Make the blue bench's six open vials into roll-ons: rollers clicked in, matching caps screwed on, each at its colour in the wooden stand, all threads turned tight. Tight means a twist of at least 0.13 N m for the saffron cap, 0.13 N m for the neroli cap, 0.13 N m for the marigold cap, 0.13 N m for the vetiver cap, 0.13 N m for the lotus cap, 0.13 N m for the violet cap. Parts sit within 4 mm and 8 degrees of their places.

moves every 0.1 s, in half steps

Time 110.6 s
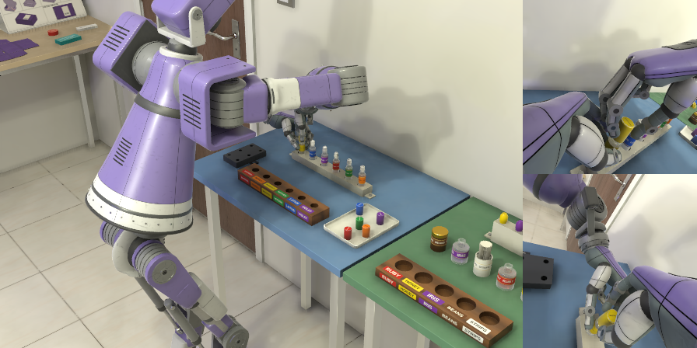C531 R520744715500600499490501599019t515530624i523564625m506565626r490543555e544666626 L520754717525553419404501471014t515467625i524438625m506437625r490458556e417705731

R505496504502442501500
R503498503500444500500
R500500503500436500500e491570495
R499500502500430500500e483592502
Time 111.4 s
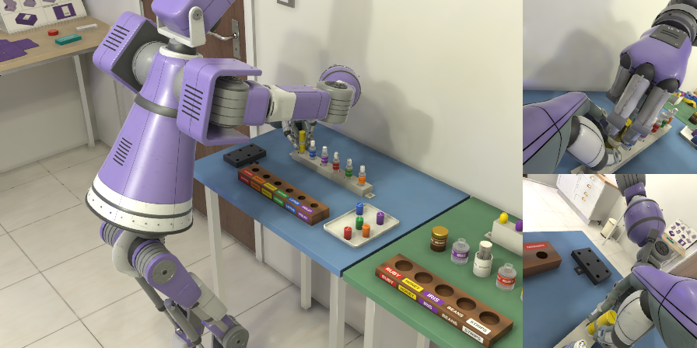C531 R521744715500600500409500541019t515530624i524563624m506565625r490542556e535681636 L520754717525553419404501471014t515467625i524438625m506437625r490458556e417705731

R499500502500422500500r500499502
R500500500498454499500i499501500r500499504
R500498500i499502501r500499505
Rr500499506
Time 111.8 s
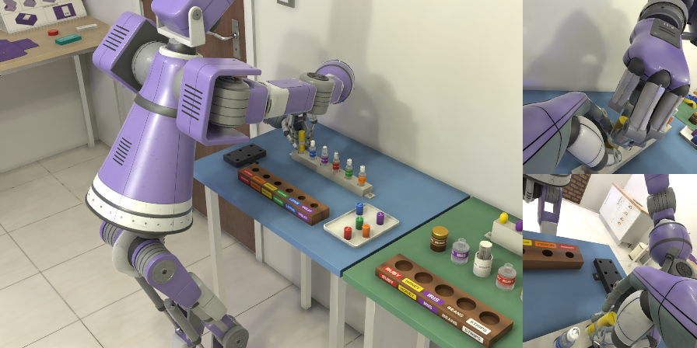C531 R520744715499600500401499514021t515529624i523565625m506565625r490541561e525680648 L520754717525553419404501471014t515467625i524438625m506437625r490457556e417705731

Rr500499505
Rt500499500r500500504
Rm501501500
R503500500t500504501i500495500m501496501
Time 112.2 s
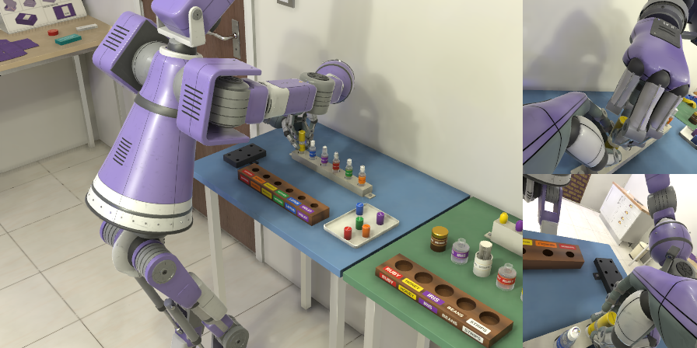C531 R520744715500600500401500514022t515529624i523565625m506565625r490540566e525680648 L520754717525553419404501471014t515467625i524438625m506437625r490457556e417705731

R504500498
R505500497t500504500i500495500
Rt500503499i500499500m499499499
Rt501512496i499495498m499494497r500500498
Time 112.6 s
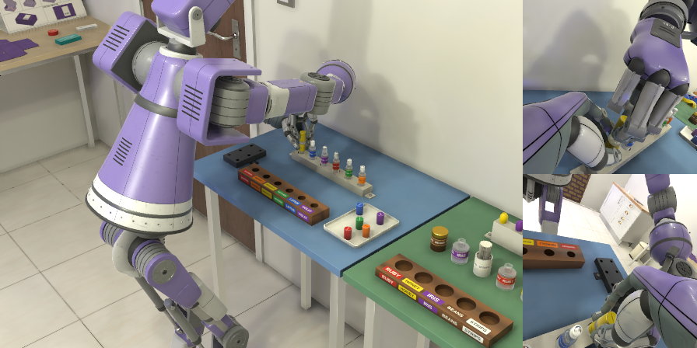C531 R521744715500600500401500514015t515532625i524561626m506563626r490541566e525680648 L520754716525553419404501471014t516466625i524438625m506437625r490457556e417705731

Rt502521492i499491496m499489495r500500497
R500502500501514498500t501516494i499493497m500491496
R499502502501536498500t501515495i499492498m500489496r500500497
R500500500500566500500t501516495i498492498r500500497e562504424
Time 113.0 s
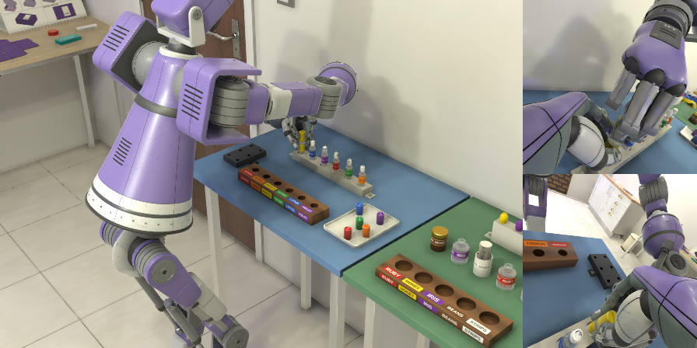C531 R521744715501600500405501531012t515534624i524559625m506563625r490541562e529681643 L520754717525553419404501471014t515466625i524438625m506437625r490457556e417705731

R500500500500592500500t502518493i498491497m499488495
R498500499502598501500t502521492i498490496m499487494r500500497e561484413
R496502499503590500500t503522491m499486494
R497502500503582500500i498490496r500501497e534456458
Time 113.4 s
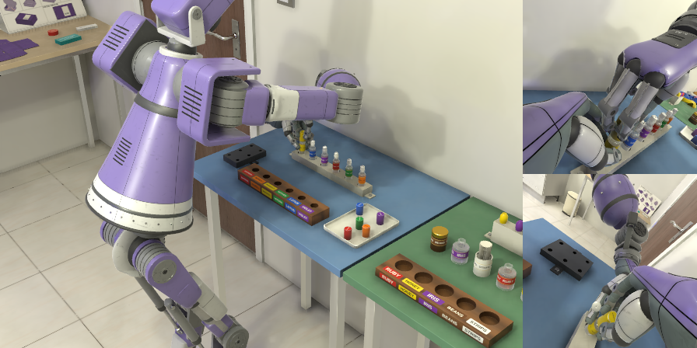C531 R521744715502600499442502581011t515535624i524559625m506562625r490541559e541678627 L520754717525553419404501471013t515466625i524438626m506437625r490457556e418705731

R497502500502574501500
R498502499502570501500e514468483
R496502499502566501500t502521492r500501499e504510483
R497502500502572501500e498540483
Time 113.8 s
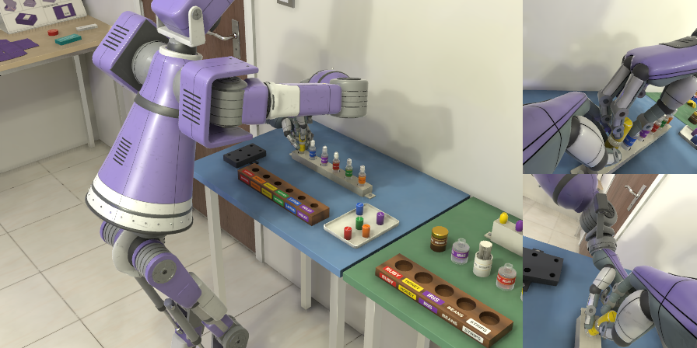C531 R520744715501600500488500599011t516535624i523559625m505562625r490542557e544673623 L520754716525553419404501471014t515466625i524438625m506437625r490457556e417705731

R500502500502584501500
R502500501500592500500
R500500503501600498500
R499502502501608498500e461538551
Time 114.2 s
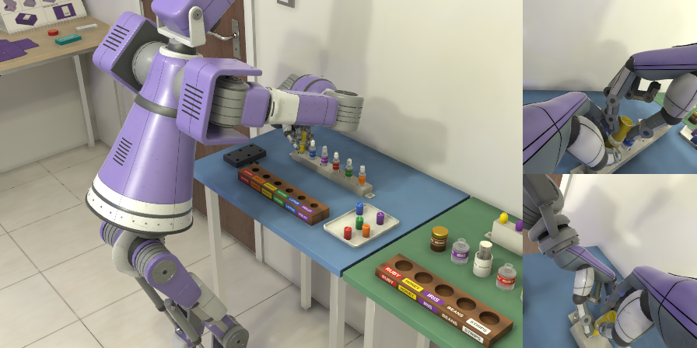C531 R520744715500600500551500586011t516535624i523559625m505562625r490542557e541682625 L520754716525553419404501471014t515466625i524438625m506437625r490457556e417705731

R499502502501612498500
R500502500500612500500e440528573
R500502500500610500500 Lt501488496i498508497m500507498
R500502500498610499500t501521492i498489496r500501499e427516577
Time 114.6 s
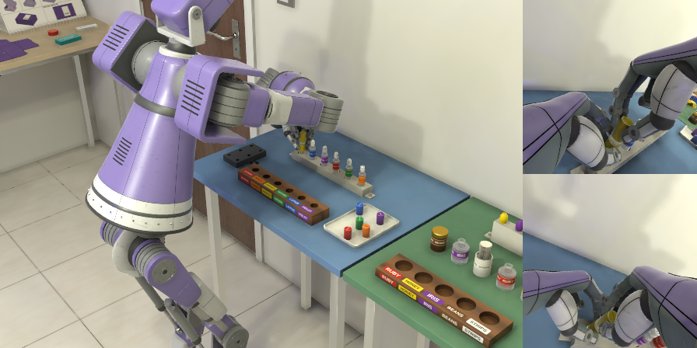C531 R520744716500600501597500524011t516535624i523559625m505562625r490542556e529688639 L520754716525553419404501471014t515466625i524438625m506437625r490457556e417705731

R497502500497612500500t500518494i498491497m500488495e424496580
R497502500498608499500t500520492i498490496m500487494e427478577
R500502500498598499500t501522492i498489496m500486494e430474567
R500502500500578500500e440474551
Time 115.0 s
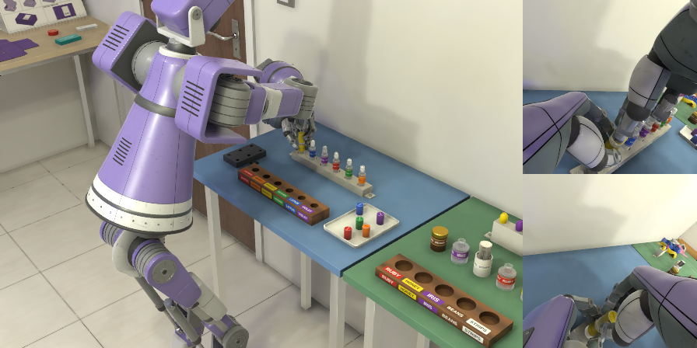C531 R520744716500600500588500453011t515535624i523559625m506562625r490543556e515686654 L519754716525553419404501471014t515467625i523439625m506438625r490457556e417705731

R500500500500550500500
hold
Lt503485496i499506499m500505498
hold
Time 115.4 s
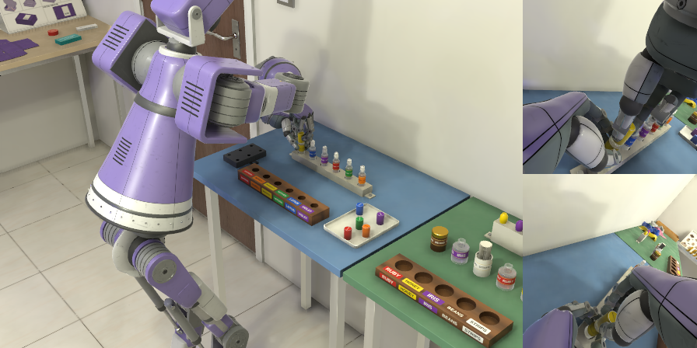C531 R520744716500600500580500440011t515535624i523559625m506562626r490543556e509684658 L519754716525553419404501471014t515468625i523440625m507438625r490457556e417705731

Rt501517494i499492497m500490495
Rt500506498i500497499m500496498
R501500498500496500500t500499500i500501500m500501500
R501500498500492500500t500499500i499501500m500501500
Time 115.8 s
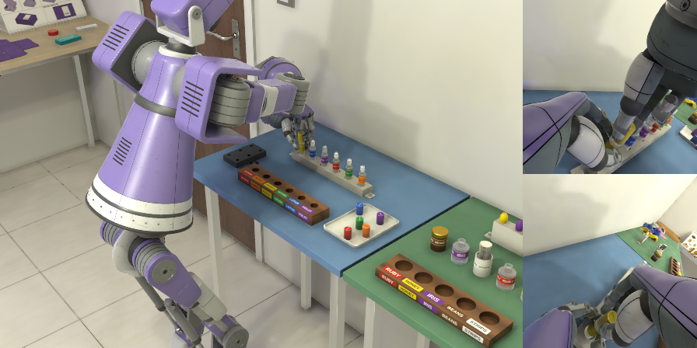C531 R520744716500600500581500442014t515533624i524560625m506564626r490543556e510684658 L519754716525553419404501471014t515467625i523439626m507438625r490457556e417705731

R500500500500484500500t500498500i499502500m500502500
R500500500500468500500t500498500i500502500m500502500
R500500500500448500500t500497500i500502500m500502500e547494474
R501500498500422500500
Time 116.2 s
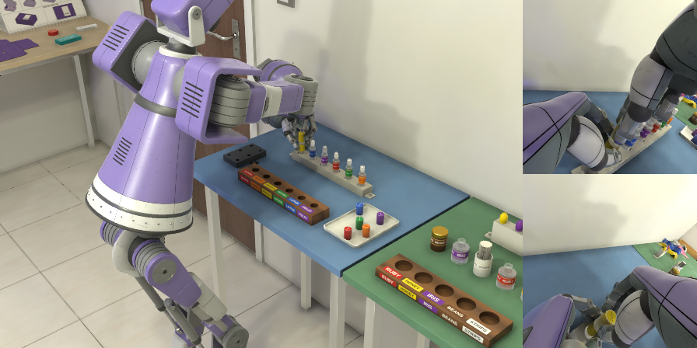C531 R520744716500600500594500467019t515530624i524563625m506566626r490543556e515684654 L520754717525553419404501471014t515467625i523439626m507438625r490457556e417705731

R501500498500402500500m500500499
R501500498500390500500m500499500e580472437
R500500500500388500500
R498500499499386502500
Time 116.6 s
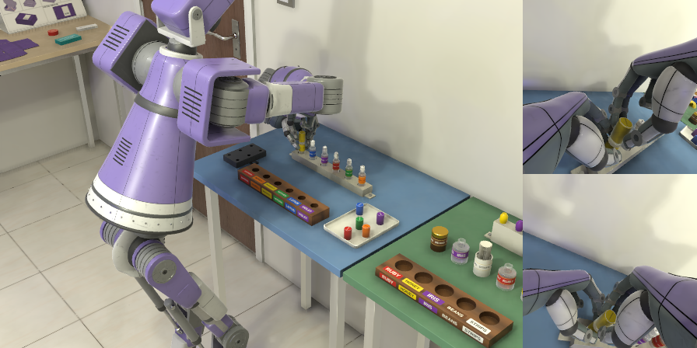C531 R520744715501600500590499543020t515530624i523563625m506565626r490543556e531679642 L520754717525553419404501471014t515467625i523439626m507437626r490457556e417705731

R500500500499388502500e562468427
R501500498499390502500
R503500500500390500500e541462440
R502500501500400503500
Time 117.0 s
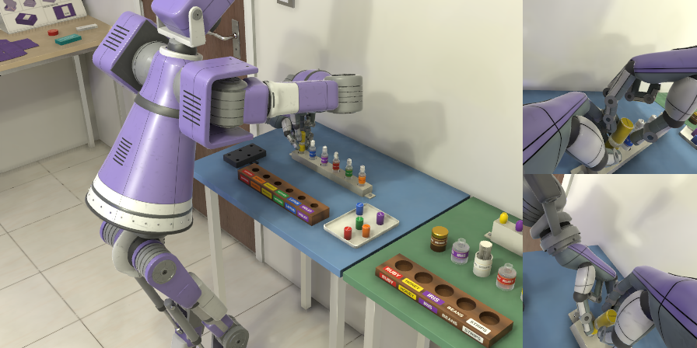C531 R520745715502600499534500594020t515530624i523564625m506565626r490543556e542672629 L520754717525553419404501471014t515467625i523439626m507437626r490457556e417705731

R502500501500410503500i500499499e514450483
R502500501500420503500
R503496503502432501500m500501500
R503498505502444501500
